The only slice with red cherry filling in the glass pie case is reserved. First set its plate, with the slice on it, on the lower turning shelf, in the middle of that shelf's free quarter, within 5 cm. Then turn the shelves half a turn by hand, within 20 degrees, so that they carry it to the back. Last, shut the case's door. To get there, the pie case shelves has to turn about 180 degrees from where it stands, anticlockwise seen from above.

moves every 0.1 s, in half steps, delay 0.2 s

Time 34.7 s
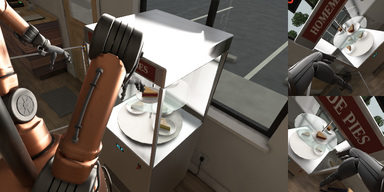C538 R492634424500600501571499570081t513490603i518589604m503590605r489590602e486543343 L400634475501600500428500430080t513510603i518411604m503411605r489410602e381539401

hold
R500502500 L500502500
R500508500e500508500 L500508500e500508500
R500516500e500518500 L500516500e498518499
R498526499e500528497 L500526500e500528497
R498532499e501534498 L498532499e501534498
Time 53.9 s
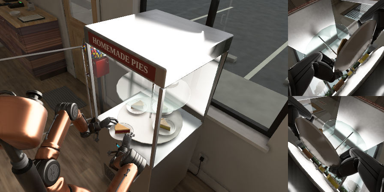C538 R493753467534544583517410541001t511528604i518540604m504543605r489543602e497696376 L469753490585543531459590485001t509473604i518461605m504458604r489461602e407688445

R551500558499500502500 L557500558
R550500557 L555502554499500502500
R538508546497500500500r500499500 L546510542499498504500
R526516535494500501500 L534516531498498506500
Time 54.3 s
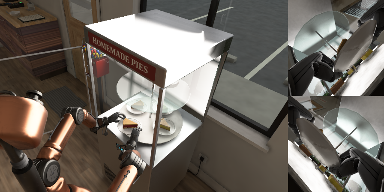C538 R505754479533545583517411542001t511528604i518540604m504543605r489543602e497702377 L481753503584545531458590485001t509473604i518461605m504458604r489461602e413697446

R514518521495500504500 L522518517498500506500t503494498
R506518512496500502500r500498499 L514518508499500504500
R503518510496500502500 L511520506499500504500t504494499
R501518508496500502500 L509520504498500506500
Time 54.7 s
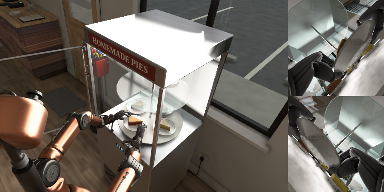C538 R513757487533548581518412545001t511528604i518540604m504543605r489543602e494710378 L489757511582548530455588483001t508473604i518461605m504458604r489461602e418705445

R499514504496500502500 L509516502
R498510503t503507498 L507508500
L504504498499500502500
hold
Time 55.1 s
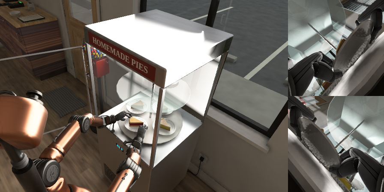C538 R514762489532551580519414547001t511528604i518540604m504543605r489542602e492715378 L490761513581551530452586482001t509473604i518461605m504458604r489461602e419710444

hold
R497498498500502500500t502505499r501499500 L501500498500498500500t503495499
R501498496500504500500t501502500m500499500r500499500 L498500499t501498500m500501500
R504498491500506500500t500499500i500501500m500501500r500501500 L496500502500498500500t500501500i500499500m500499500r500499500
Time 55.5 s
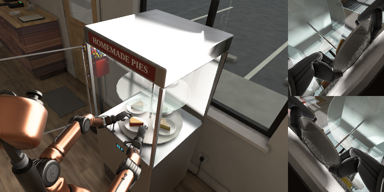C538 R514762489532552579519414548001t511528604i518540604m504543605r489542602e492716378 L491762513581551530452586482001t509473604i518461605m504458604r489461602e420711444

R510498487500508500500t500497500i500504500m500504500r499504500 L494498505502496501500t500503500i500496501m500497500r500496500
R514500485500508500500t499495499i500506500m500506500r500506500 L491498506502494501500t500505500i500494501m500495500r500494500
R511498486500508500500t500496499i500511501m500509500r500508500 L491496506500494500500t502506500i500488500m500490500r500488500
R509498484500508500500t501498499r501508500 L492498507499496502500t503504500i500489500r500491500
